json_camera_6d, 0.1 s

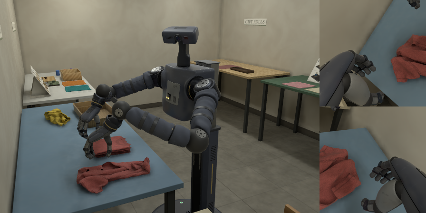R -335 136 1380, 2 96 29, -63 24 -74, 50, tips 15 15 124, 21 79 125, 4 79 125, -12 80 122, -28 82 110. L -244 196 1151, 3 96 29, 99 0 -10, 49, tips 15 -15 124, 21 -79 125, 4 -80 125, -12 -81 122, -28 -82 109. Base. Camera 724, -1 -96 -30
{"right": {"position": [-0.335, 0.136, 1.380], "rotation": [0.774, 0.171, -0.610, -0.633, 0.241, -0.736], "gripper": 0.050, "thumb": [0.015, 0.015, 0.124], "index": [0.021, 0.079, 0.125], "middle": [0.004, 0.079, 0.125], "ring": [-0.012, 0.080, 0.122], "little": [-0.028, 0.082, 0.110]}, "left": {"position": [-0.244, 0.196, 1.151], "rotation": [0.099, -0.295, 0.950, 0.995, 0.003, -0.103], "gripper": 0.049, "thumb": [0.015, -0.015, 0.124], "index": [0.021, -0.079, 0.125], "middle": [0.004, -0.080, 0.125], "ring": [-0.012, -0.081, 0.122], "little": [-0.028, -0.082, 0.109]}, "base": [0.000, 0.000, 0.000]}

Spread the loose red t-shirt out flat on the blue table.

{"right": {"position": [-0.347, 0.135, 1.380], "rotation": [0.766, 0.177, -0.618, -0.642, 0.237, -0.729], "gripper": 0.050, "thumb": [0.015, 0.014, 0.124], "index": [0.021, 0.080, 0.125], "middle": [0.004, 0.079, 0.125], "ring": [-0.012, 0.080, 0.122], "little": [-0.028, 0.082, 0.110]}, "left": {"position": [-0.252, 0.202, 1.157], "rotation": [0.083, -0.295, 0.952, 0.996, 0.009, -0.084], "gripper": 0.049, "thumb": [0.015, -0.014, 0.124], "index": [0.021, -0.079, 0.126], "middle": [0.004, -0.081, 0.125], "ring": [-0.012, -0.080, 0.122], "little": [-0.028, -0.082, 0.109]}, "base": [0.000, 0.000, 0.000]}
